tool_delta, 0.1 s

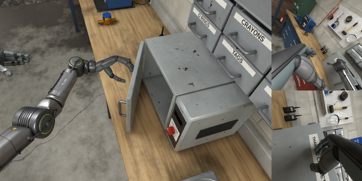R -22 742 694, 79 54 -28, 56 -48 67, 48, tips 18 23 148, 25 88 149, 5 89 149, -15 89 145, -33 92 130. L -523 664 670, 95 24 -20, -17 -13 -98, 114, tips 18 13 147, 25 -124 148, 5 -124 149, -15 -125 145, -33 -123 122. Camera 1867, 3 78 62, 100 -3 0

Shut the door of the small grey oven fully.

R489522539493510515500t500501500i500499500m500500500r500499500l500500500 L500500500500500500500
